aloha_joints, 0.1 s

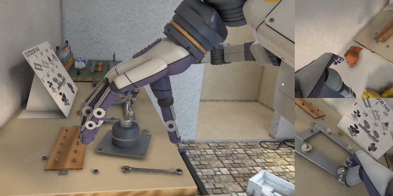R joints 53 70 -60 80 80 -45 -2, 600 -485 31, 1 0 -100, 99 16 1, 9, tips 16 31 124, 16 63 126, 6 45 62, -10 43 56, -22 42 51. L joints 72 64 -47 112 68 -88 38, 544 315 258, 0 0 -100, -100 4 0, 96, tips 15 12 123, 21 -106 124, 4 -106 125, -13 -107 122, -28 -104 102. Torso joints 663. Base. Camera 534 639 414, -2 -95 -31, -100 0 6
[1.252, 1.120, -0.827, 1.960, 1.189, -1.544, 0.656, 1.00, 0.015, 0.012, 0.123, 0.021, -0.106, 0.124, 0.004, -0.106, 0.125, -0.013, -0.107, 0.122, -0.028, -0.104, 0.102, 0.919, 1.223, -1.052, 1.399, 1.401, -0.781, -0.033, 0.09, 0.016, 0.031, 0.124, 0.016, 0.063, 0.126, 0.006, 0.045, 0.062, -0.010, 0.043, 0.056, -0.022, 0.042, 0.051, 0.663, 0.000, 0.000, 0.000]

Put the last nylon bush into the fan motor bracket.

[1.253, 1.119, -0.827, 1.959, 1.188, -1.544, 0.656, 1.00, 0.015, 0.012, 0.123, 0.021, -0.106, 0.124, 0.004, -0.106, 0.125, -0.013, -0.107, 0.122, -0.028, -0.104, 0.102, 0.924, 1.216, -1.052, 1.391, 1.404, -0.796, -0.037, 0.00, 0.016, 0.031, 0.124, 0.016, 0.063, 0.125, 0.006, 0.045, 0.062, -0.010, 0.043, 0.056, -0.021, 0.042, 0.050, 0.663, 0.000, 0.000, 0.000]
